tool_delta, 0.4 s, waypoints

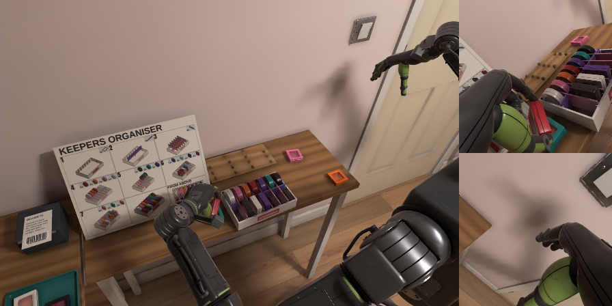R 539 543 909, 0 100 0, -54 0 84, 96, tips 15 -12 123, 21 106 124, 4 106 125, -13 107 122, -28 104 102. L -49 735 544, 28 92 28, -19 34 -92, 32, tips 15 -14 124, 16 -77 126, 7 -45 63, -10 -43 56, -22 -42 51. Base. Camera 1621, 0 69 73, 100 1 0

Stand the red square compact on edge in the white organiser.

R500500500500500500500 L532482511500526457485t502484498i500515497m500500500r500500500l500500500 B500500500
